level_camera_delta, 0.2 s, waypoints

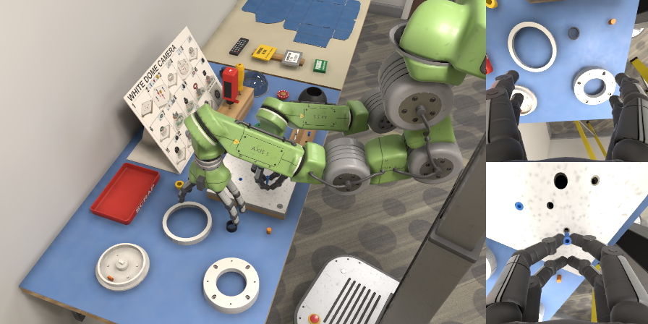R 92 964 840, 1 100 0, 98 0 18, 4, tips 18 -9 147, 18 11 147, -18 7 146, -18 -7 146. L -61 851 668, 0 100 0, 91 0 -43, 126, tips 18 74 147, 18 -74 147, -18 -74 147, -18 74 147. Base. Camera 1042, 1 72 69, 100 -2 0

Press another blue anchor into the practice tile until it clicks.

R499500500500500500496t500503499i500495499m500499499r500502499 L500500500500500500500 B500500500
